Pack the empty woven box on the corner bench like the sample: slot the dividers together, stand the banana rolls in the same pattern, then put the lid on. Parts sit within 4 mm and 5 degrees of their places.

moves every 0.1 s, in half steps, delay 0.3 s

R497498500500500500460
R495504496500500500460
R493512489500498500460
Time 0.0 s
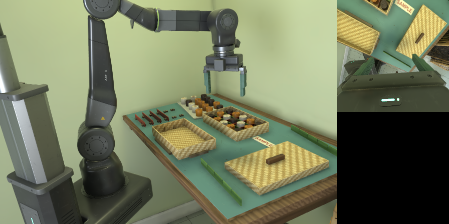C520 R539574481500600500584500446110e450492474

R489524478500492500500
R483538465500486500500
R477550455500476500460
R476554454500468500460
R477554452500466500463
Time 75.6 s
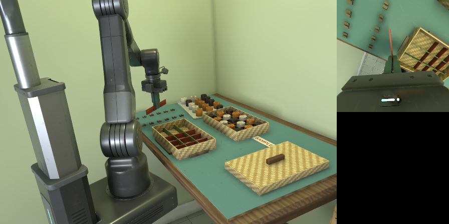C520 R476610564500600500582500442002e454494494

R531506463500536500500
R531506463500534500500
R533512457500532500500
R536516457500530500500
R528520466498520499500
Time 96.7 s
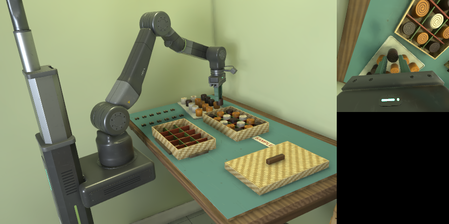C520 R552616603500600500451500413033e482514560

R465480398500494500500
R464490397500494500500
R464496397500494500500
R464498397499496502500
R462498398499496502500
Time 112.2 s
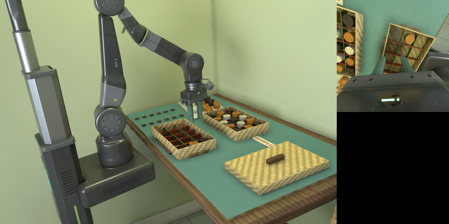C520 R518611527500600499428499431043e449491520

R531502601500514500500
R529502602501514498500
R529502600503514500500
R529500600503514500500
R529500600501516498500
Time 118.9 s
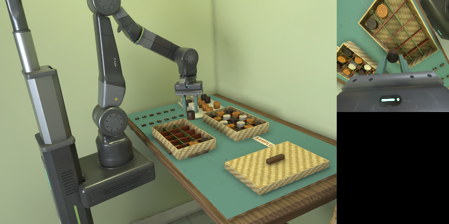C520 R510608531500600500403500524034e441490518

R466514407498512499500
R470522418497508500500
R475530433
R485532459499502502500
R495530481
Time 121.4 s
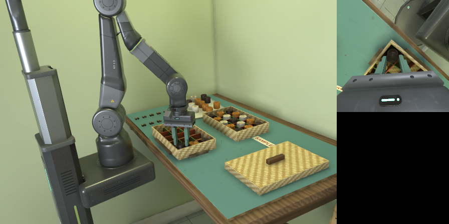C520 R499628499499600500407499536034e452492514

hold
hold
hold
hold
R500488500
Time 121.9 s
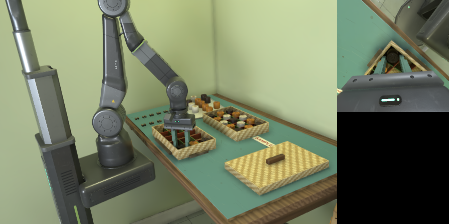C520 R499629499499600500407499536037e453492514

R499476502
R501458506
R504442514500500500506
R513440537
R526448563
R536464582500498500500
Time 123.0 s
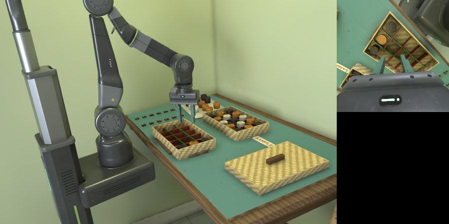C520 R509611522500600499406500535043e441490517

R542502597
R542502597
R542502597500498500500
R540502596
R540502596
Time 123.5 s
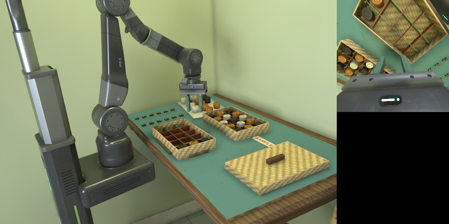C520 R518610547500600500406500534043e450492525

R540500596
R540504596503498500500
R540508593
R538518592501498498500
R536528588
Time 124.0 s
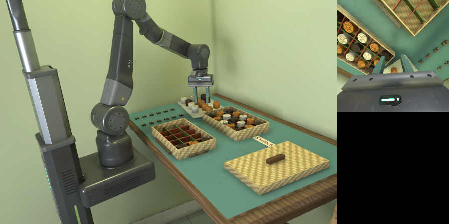C520 R529611574500600499405500533043e462497539

R529540571
R522548552
R511544530
R504534511
R502520501
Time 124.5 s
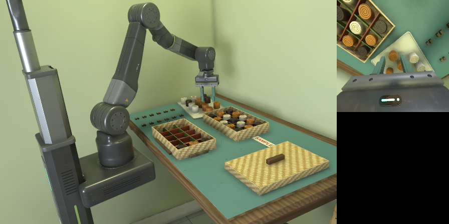C520 R539619598500600499405500532043e473507555

R498508499
R498502499
hold
R500500497
hold
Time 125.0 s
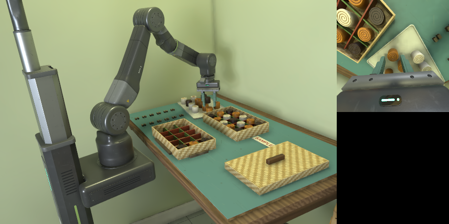C520 R540626601500600500405500531043e477512561

hold
hold
R497498497
R498498496
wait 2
R498498499
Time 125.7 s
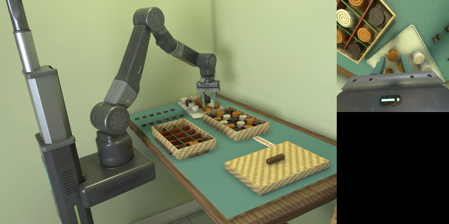C520 R540626600500600500405500531043e477512560

hold
R498504499
R498514499
R498516499500500500490
R498512499
R497506497
hold
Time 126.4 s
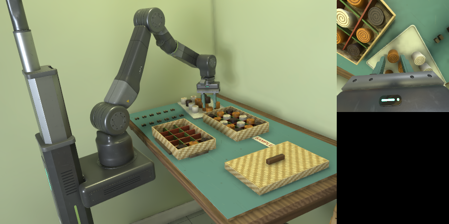C520 R540629600500600500405500531043e478513561

hold
hold
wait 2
R500488500
R500474500
R500450497
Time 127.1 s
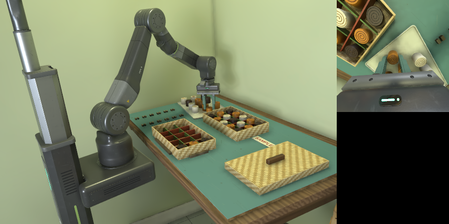C520 R539629600500600500405500531034e478513562

R495434493
R486432476
R476440457500502500500
R464454431500508500500
R452468414500512500500
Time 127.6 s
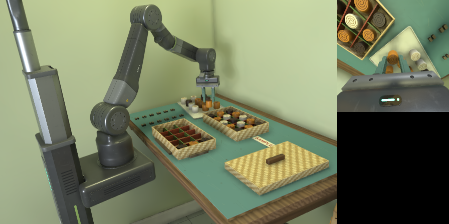C520 R538616598500600500405500531033e473507556

R449482405500512500500
R447490404499514502500
R447494404499514502500
R447498404500514500500
R447500404500514500500
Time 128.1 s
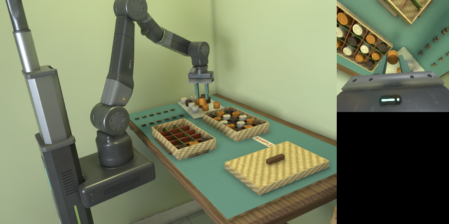C520 R528609578500600500408500540033e463498542

R447498404499512502500
R447498404499512502500
R447498404498514499500
R447500404498514499500
R447502404499514502500
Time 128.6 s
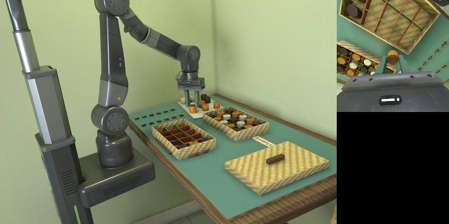C520 R513608548500600501415499553033e446491523

R449506405499514502500
R450512407497512500500
R455522416497508500500
R462530430500506500500
R477532455500504500500
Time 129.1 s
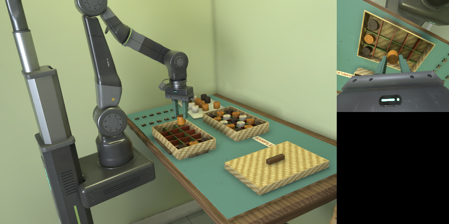C520 R499610521500600500423500563033e430490514

R489530478
R498522493
R501512498
R500504500
hold
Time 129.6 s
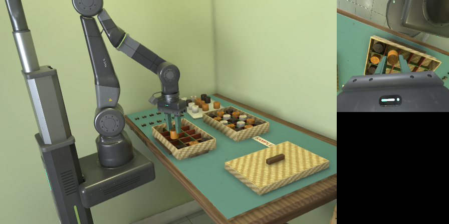C520 R493618510500600501425500566033e432490514

R500500500
hold
hold
hold
R500500503
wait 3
R500510500
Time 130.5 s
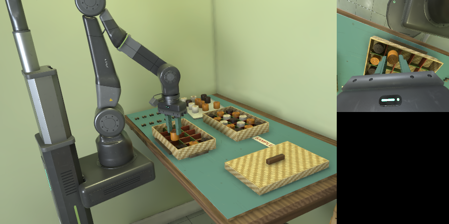C520 R493618510500600500425500566033e433490514

R500522500
R500534500
R500540500
R499536502
R499524502
R500514500
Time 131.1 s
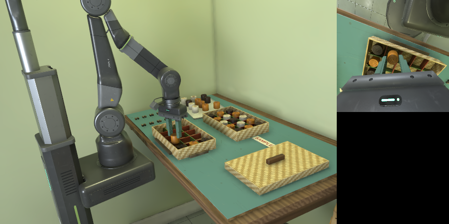C520 R493624510500600500425500566033e442490516

R500506500500500500503
hold
hold
hold
hold
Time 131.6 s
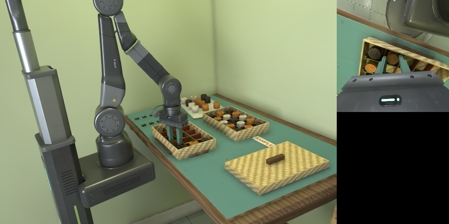C520 R493629510500600500425500566033e448491517

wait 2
R500490500
R499474502
R501454506
R504438517500498500506
R512438541500494500500
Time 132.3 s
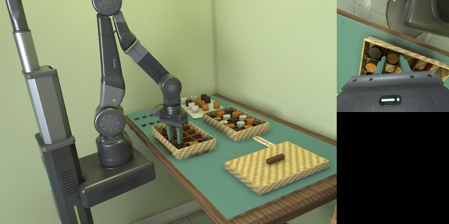C520 R493627510500600500425500566036e444490516

R522448570500492500500
R528466591500488500500
R531480601500484500500
R532490605500482500500
R532496605502482501500
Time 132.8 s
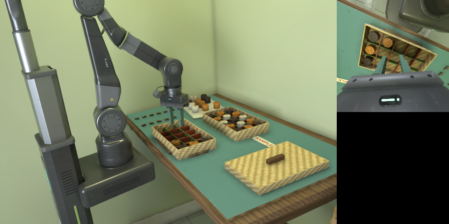C520 R497612524500600500420500561042e432490514

R532500605502482501500
R534500606502482501500
R534502606503482500500
R532502605501482498500
R532502605501482498500
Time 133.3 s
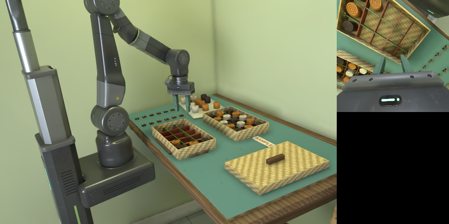C520 R505611551500600499412500548042e441490521

R534502603502484501500
R534504603502484501500
R532508602501482498500
R531516601501482498500
R529524597502484501500
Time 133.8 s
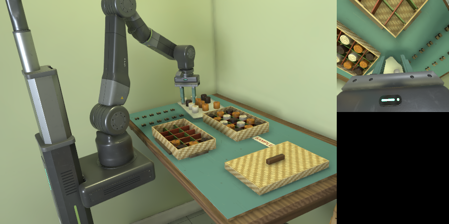C520 R514611580500600499405500532042e453494537

R525538583502488501500
R520550563501492498500
R512548536501494498500
R503538515
R500522503
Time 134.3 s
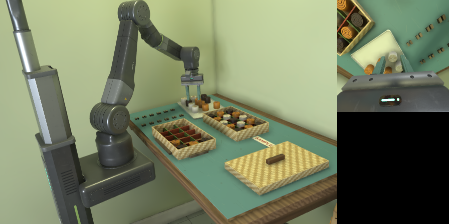C520 R521618606499600499402500518042e463504557

R501510498
R500502497
hold
R498498499
hold
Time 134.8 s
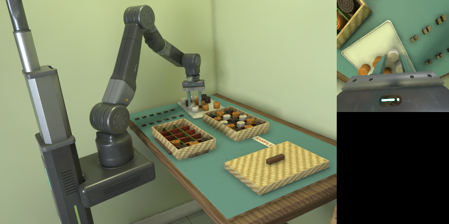C520 R522626610500600499401500516042e468509564

hold
hold
R498498496
hold
hold
R500498497
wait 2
R498508499
R498518499500500500491
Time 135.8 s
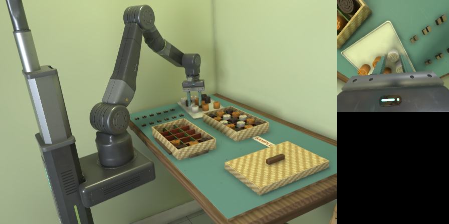C520 R522626610500600500401500516042e468509563

R498516499
R498510499
hold
hold
hold
hold
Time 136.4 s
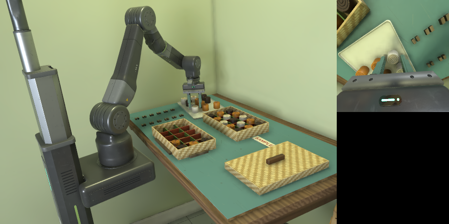C520 R522629610500600499401500516035e469510565

hold
R500488497
R500474497
R500454497
R497438495
R494432479
R492438457500496500500
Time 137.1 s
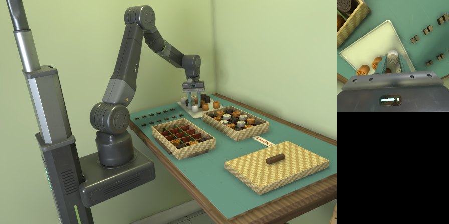C520 R522627610500600499401500516034e468509564

R486452429500492500500
R482468409500488500500
R479480400500486500500
R479488397500484500500
R478494396500484500500
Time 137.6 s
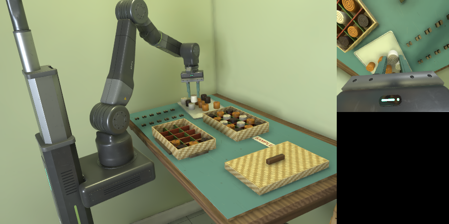C520 R520610598500600500401500512034e459499548

R478496396500484500500
R478498396499484502500
R479500397499486502500
R479500397500486500500
R479498397498484499500
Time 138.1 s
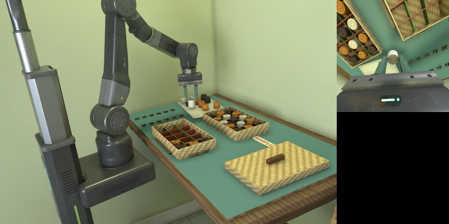C520 R515608569500600501400500497034e450493531

R479500397498484499500
R479502397499484502500
R479506397499486502500
R482514399498486499500
R483522411498488499500
